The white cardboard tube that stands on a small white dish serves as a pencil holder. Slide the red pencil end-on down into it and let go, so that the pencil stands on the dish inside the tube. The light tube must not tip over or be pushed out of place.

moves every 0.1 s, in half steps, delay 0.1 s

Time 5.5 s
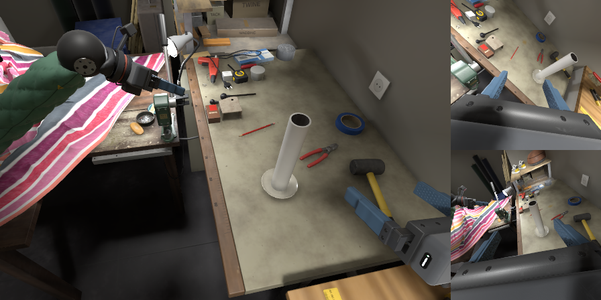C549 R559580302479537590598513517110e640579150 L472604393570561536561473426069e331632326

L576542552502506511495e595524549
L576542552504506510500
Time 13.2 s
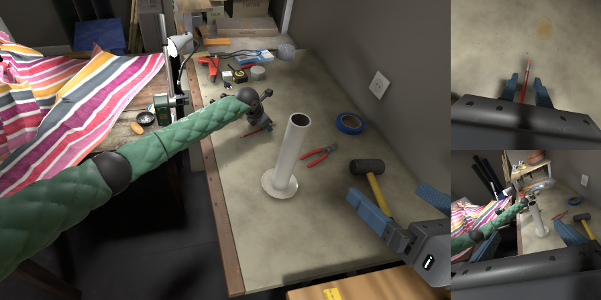C549 R559580302479537590598513517110e640578149 L548689446549583526547500412033e426640347

L497498500500500500495
hold
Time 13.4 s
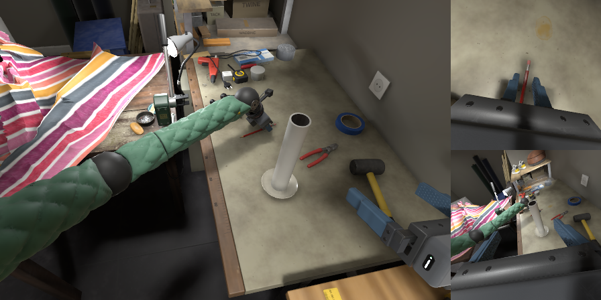C549 R559580302479537590598513517110e640578149 L548689446549583526547500412023e426639347

L497498500501500499495
hold
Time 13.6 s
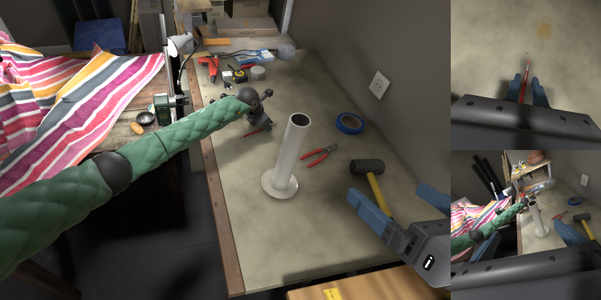C549 R559580302479537590598513517110e640578149 L548689446549583526547500412018e426639347

L497498500500498500495
hold
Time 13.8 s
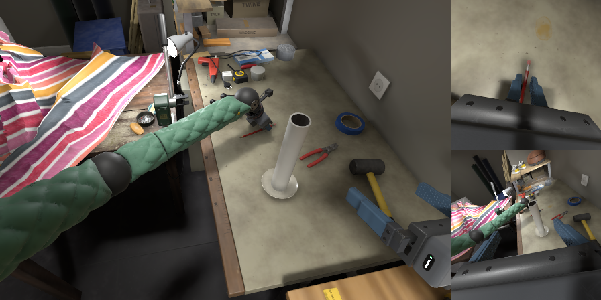C549 R559580302479537590598513517110e640578149 L548689446549583526547500412013e426640347

L497498500500500500496
hold
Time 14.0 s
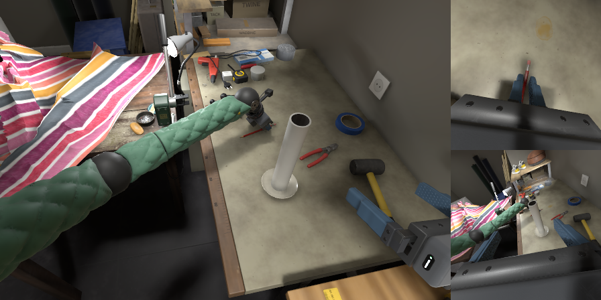C549 R559580302479537590598513517110e640578149 L548689446549583526548500412009e426640347

L497498500500500500497
hold
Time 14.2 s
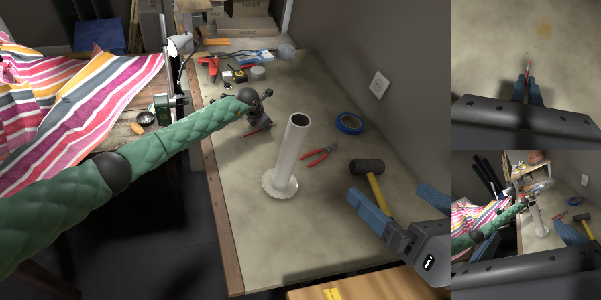C549 R559580302479537590598513517110e640578149 L548689446549583526547500412006e426640347

hold
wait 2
L497480500
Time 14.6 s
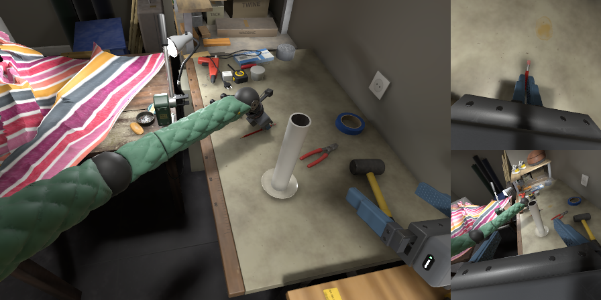C549 R559580302479537590598513517110e640578149 L548689446549583526547500412006e426640347

L499458499
L499432499502500496500
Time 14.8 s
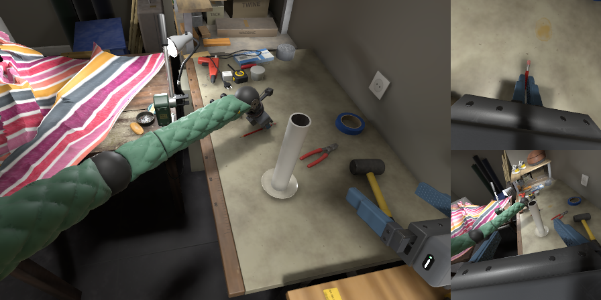C549 R559580302479537590598513517110e640578149 L548687446549583526547500412006e425639348

L496416496502502493500e497488508
L496400493505502485500e488496505
